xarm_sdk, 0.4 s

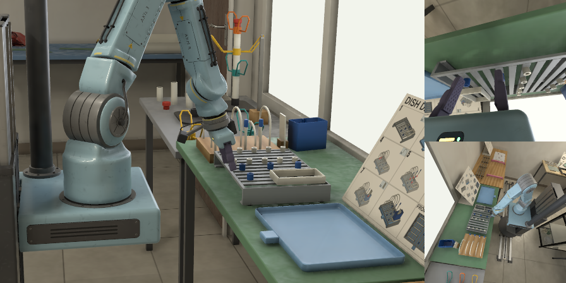R 394 179 50, 28 0 -96, -1 100 0, 58. Base. Camera -37 -1495 538, 22 94 -25, 97 -22 2
arm.set_servo_cartesian([394.5, 178.9, 50.5, 180.0, 16.5, -179.4])
arm.set_gripper_position(685)
base.move(0.0, 0.0, 0.0)

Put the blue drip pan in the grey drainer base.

arm.set_servo_cartesian([394.8, 179.0, 50.9, 180.0, 16.5, -179.4])
base.move(0.0, -16.6, 0.0)
